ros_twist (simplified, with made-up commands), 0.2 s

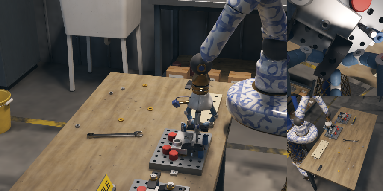R 299 241 80, 0 -1 -100, 0 -100 1, 28, tips 0 -27 132, 16 11 132, -16 11 131. Base. Camera 62 1723 944, 26 -86 -44, -96 -28 -2

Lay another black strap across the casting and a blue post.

twist: {linear: {x: 0.001, y: 0.001, z: -0.039}, angular: {x: 0.00, y: 0.00, z: 0.00}}
gripper: {position: 0.012}
thumb: {thumb_x: 0.000, thumb_y: 0.000, thumb_z: 0.000}
index: {index_x: 0.000, index_y: 0.000, index_z: 0.000}
middle: {middle_x: 0.000, middle_y: 0.000, middle_z: 0.000}
cmd_vel: {linear: {x: 0.000, y: 0.000}, angular: {z: 0.00}}
